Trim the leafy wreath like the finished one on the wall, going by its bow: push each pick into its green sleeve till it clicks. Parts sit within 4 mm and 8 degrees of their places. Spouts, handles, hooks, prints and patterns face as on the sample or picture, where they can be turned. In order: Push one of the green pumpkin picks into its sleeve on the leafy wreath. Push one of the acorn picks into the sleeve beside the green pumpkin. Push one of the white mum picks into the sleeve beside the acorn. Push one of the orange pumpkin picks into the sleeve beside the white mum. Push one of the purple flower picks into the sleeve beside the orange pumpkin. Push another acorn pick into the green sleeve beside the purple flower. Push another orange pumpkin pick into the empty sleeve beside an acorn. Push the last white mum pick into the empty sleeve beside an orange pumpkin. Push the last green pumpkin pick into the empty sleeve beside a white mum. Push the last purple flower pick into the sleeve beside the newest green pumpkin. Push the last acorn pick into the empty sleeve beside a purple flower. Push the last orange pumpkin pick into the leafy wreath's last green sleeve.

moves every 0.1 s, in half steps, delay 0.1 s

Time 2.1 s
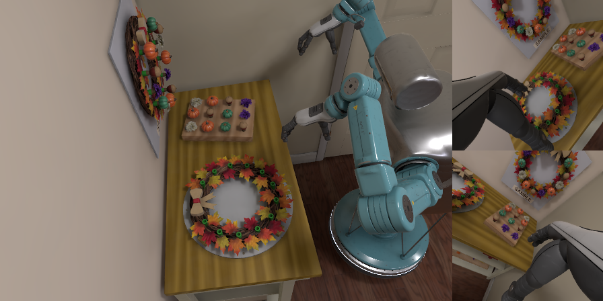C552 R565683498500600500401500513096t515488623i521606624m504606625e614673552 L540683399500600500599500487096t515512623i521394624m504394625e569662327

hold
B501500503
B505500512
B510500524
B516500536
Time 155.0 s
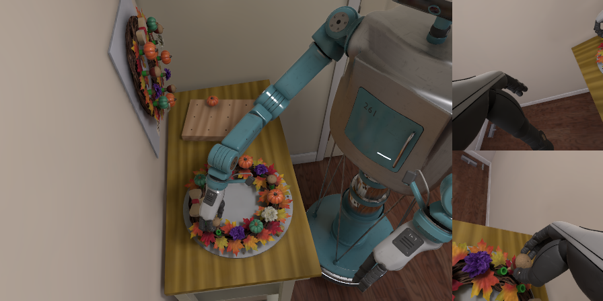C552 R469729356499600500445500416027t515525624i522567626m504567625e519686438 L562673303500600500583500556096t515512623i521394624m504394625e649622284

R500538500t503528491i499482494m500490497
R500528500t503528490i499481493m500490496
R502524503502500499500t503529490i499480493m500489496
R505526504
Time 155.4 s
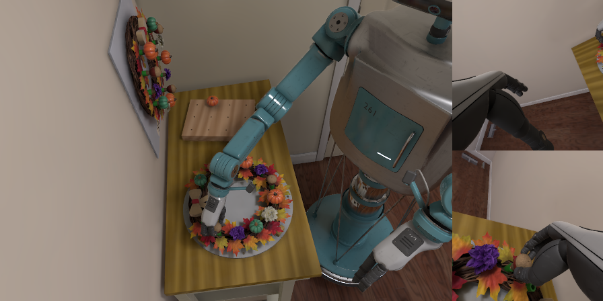C552 R469737356499600500445499416025t515526624i522566625m504567625e521687437 L562673303500600500583500556096t515512623i521394624m504394625e649622284

R504528507503500498500
R506532510505500497500
R504534511
hold
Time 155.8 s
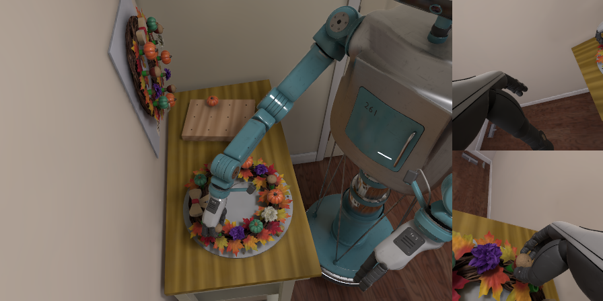C552 R469738356499600500445500416025t516526624i522565625m503567624e521687437 L563673303500600500583500556096t515512623i521394624m504394625e649622284

hold
R503514505503500498500
R501498502500500500500
R500492500
R500490500
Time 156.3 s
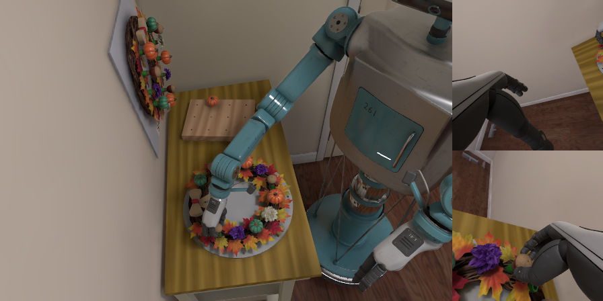C552 R469738356498600500446500416025t516526624i522565625m503566625e521688437 L562673303500600500583500556096t515512623i521394624m504394625e649622284

R500490500
hold
hold
hold
hold
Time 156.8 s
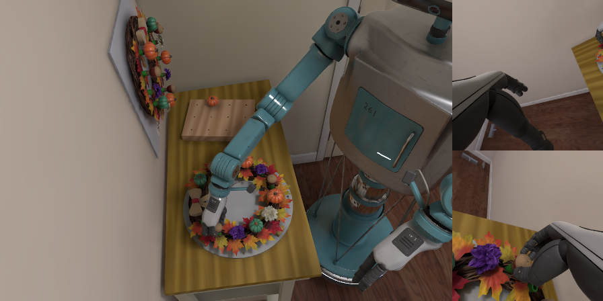C552 R469737356499600500445499416025t515526624i522565625m503566625e521688438 L562673303500600500583500556096t515512623i521394624m504394625e649622284

R500500500
R500504500t502523493i498486496m501493498
R500504500t501508498i499495499m500498499
R500502500t500499500i501500500m500501500
Rt500499500i501501500
